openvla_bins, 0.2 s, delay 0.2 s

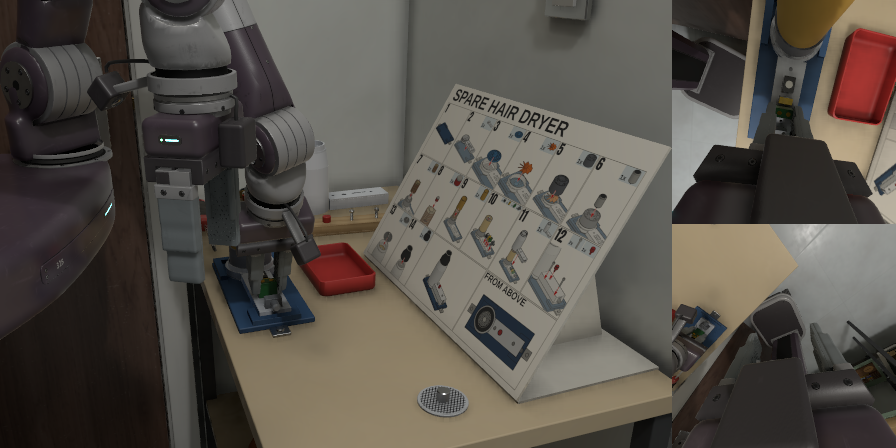R -113 21 587, 1 94 35, -22 35 -91, 71. L -91 73 895, -12 74 66, 94 -12 31, 24. Base. Camera 429, 0 -94 -35

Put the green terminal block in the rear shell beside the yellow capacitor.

128 128 128 128 128 128 194 128 130 129 128 128 128 0 128 128 128
